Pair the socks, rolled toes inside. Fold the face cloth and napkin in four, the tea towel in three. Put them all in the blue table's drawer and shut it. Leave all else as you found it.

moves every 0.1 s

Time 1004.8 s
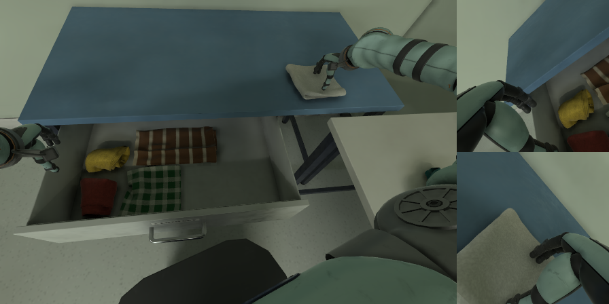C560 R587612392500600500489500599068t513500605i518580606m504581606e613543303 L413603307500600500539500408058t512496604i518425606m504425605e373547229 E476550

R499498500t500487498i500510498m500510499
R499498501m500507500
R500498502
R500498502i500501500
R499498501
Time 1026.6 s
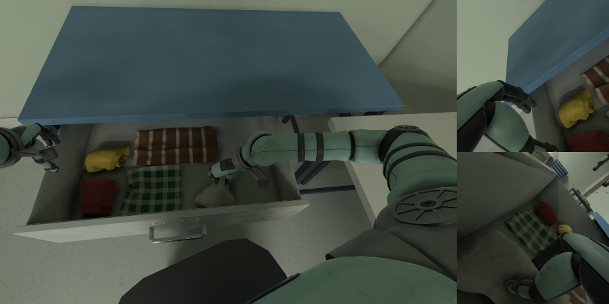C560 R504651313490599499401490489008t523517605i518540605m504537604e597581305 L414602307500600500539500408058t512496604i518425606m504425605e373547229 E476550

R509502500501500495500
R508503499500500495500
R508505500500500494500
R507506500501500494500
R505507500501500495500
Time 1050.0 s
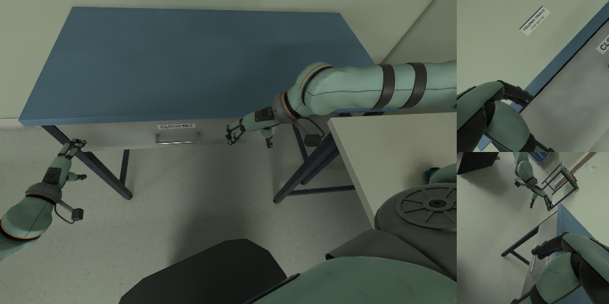C560 R521603320500600500400500510081t513490603i518585605m504589605e613539303 L408635319503575566497566425080t513510603i518411604m503410605e380582213 E476550

L501489486496499501500
L500488486495499501500
L500488487495499500500
L500488487495498500500
L500488487495498500500
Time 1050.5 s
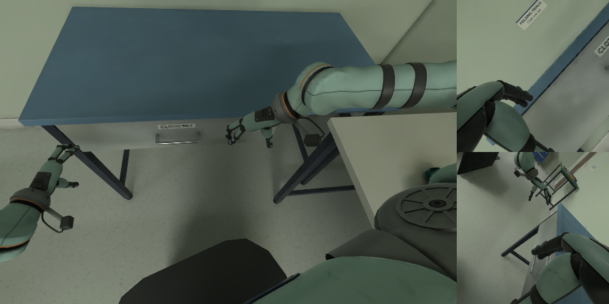C560 R521603320500600500400500510081t513490603i518585605m504589605e613539303 L408629311500581559498559419080t513510603i518411604m503410605e376573210 E476550

L501487488495499500500
L501487488495499500500
L500488488494499500500
L500487489494498500500
L500488489495498499500
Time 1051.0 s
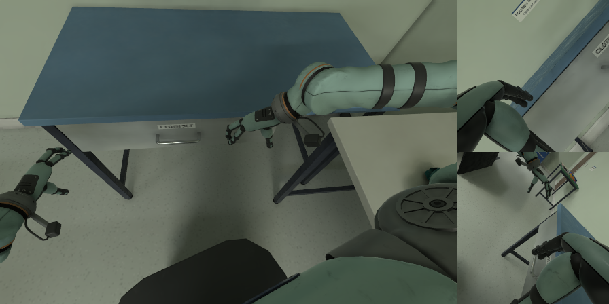C560 R521603320500600500400500510081t513490603i518585605m504589605e613539303 L408623305499586550501550414080t513510603i518411604m503410605e372562208 E476550

L500490491497499499500
L500493494498500500500e498489502
hold
L500498499499500500500
hold
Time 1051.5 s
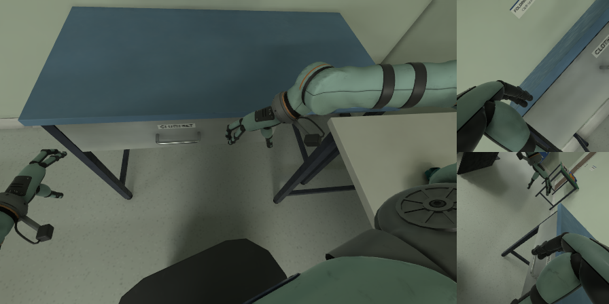C560 R521603320500600500400500510081t513490603i518585605m504589605e613539303 L408620302499588547502547412080t513510603i518411604m503410605e371557208 E476550

hold
hold
hold
hold
hold
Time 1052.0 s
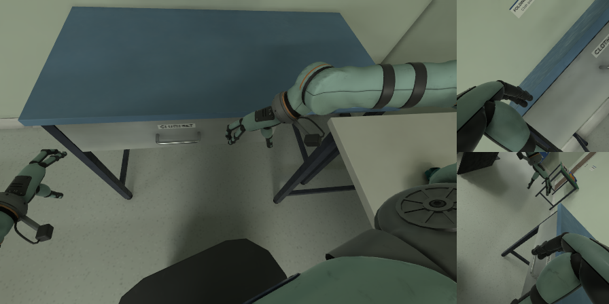C560 R521603320500600500400500510081t513490603i518585605m504589605e613539303 L408620302499588547502547412080t513510603i518411604m503410605e371557208 E476550

hold
hold
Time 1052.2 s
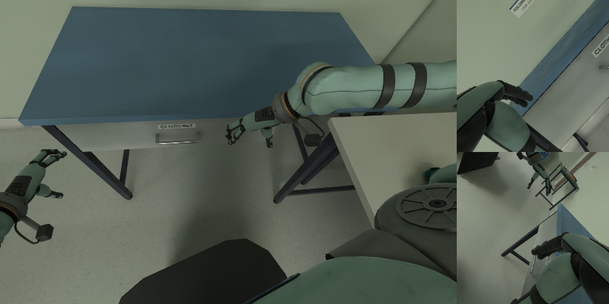C560 R521603320500600500400500510081t513490603i518585605m504589605e613539303 L408620302499588547502547412080t513510603i518411604m503410605e371557208 E476550

hold
hold
hold
hold
hold
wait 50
done
